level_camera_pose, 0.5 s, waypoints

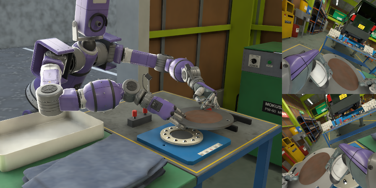R 165 429 1108, 77 54 36, 42 -1 -91, 0, tips 21 44 81, 18 44 123, 6 44 74, -19 83 122. L 259 428 1205, -35 53 -77, -91 0 41, 0, tips 22 -43 80, 18 -45 123, 6 -44 75, -18 -82 122. Base. Camera 505, 0 30 96, 100 -1 0
R541607527577554536542499409000t500500500i500500500m500500500r500500500 L565607551465553423409500541000t500500500i500500500m500500500r500500500 B500500500

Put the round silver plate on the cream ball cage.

R524605518580553526533496406000i499504502r508490500 L547604535454553429417504556000t501500500i499496501r507511499
